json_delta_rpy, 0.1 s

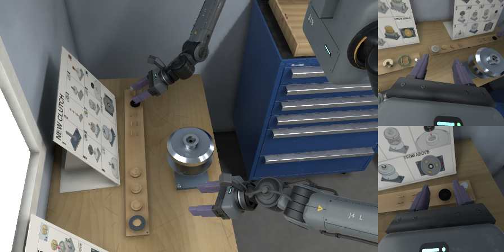R 590 -272 71, 84 1 -54, 1 -100 0, 58. L 424 287 214, 75 -33 -57, -41 -91 0, 60. Base. Camera 526 782 1073, -9 -65 -75, -99 10 3

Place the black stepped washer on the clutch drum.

{"right": {"position": {"x": 1.7, "y": -0.9, "z": -6.6}, "grip": 0.54}}
